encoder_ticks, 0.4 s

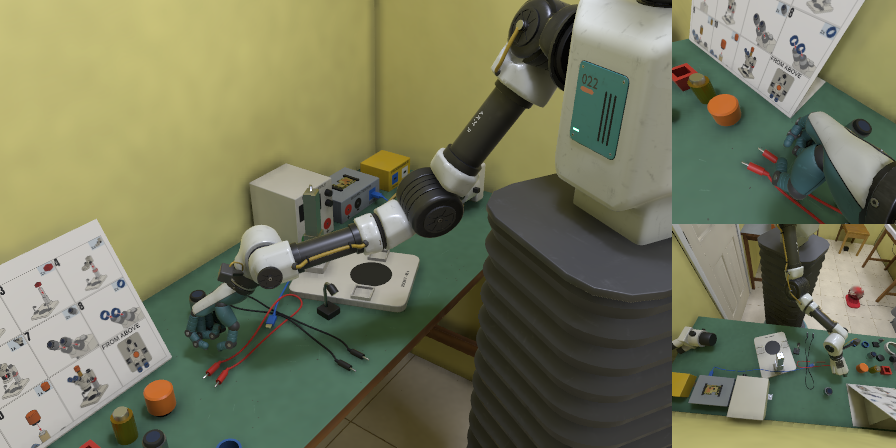R joints 23 14 57 13 -44 41, 562 -350 753, 15 39 -91, 76 -63 -14, 8, tips 17 30 107, 18 64 108, 6 43 74, -10 40 66, -22 39 59. Torso joints 418. Base. Camera 657 604 1570, -30 -81 -51, -93 37 -4
2306,2205,2692,2201,1548,2513,8,17,30,107,18,64,108,6,43,74,-10,40,66,-22,39,59,418,0,0,2048

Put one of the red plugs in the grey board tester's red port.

2357,2176,2549,2191,1640,2487,8,17,30,107,18,64,108,6,43,74,-10,40,65,-21,39,59,418,0,0,2048
